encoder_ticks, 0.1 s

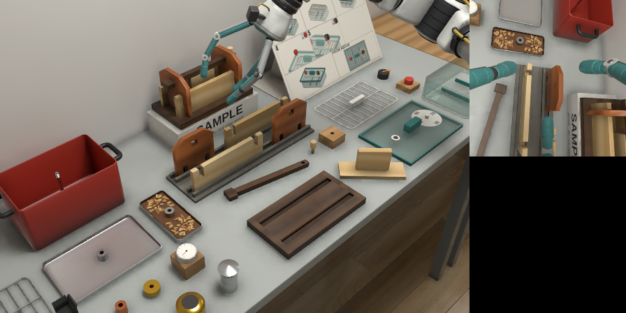R joints 97 45 -68 90 -85 77 -98, 649 -68 273, 40 47 -79, 80 -60 5, 83, tips 0 -47 200, 42 24 200, -43 25 200. Torso joints 316. Base. Camera 64 688 865, 46 -62 -63, -82 -58 -3
3155,2559,1273,3069,1079,2923,935,83,0,-47,200,42,24,200,-43,25,200,316,0,0,2048

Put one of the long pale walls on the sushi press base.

3138,2518,1254,2971,1114,2983,775,63,0,-35,200,31,18,200,-33,19,200,316,0,0,2048
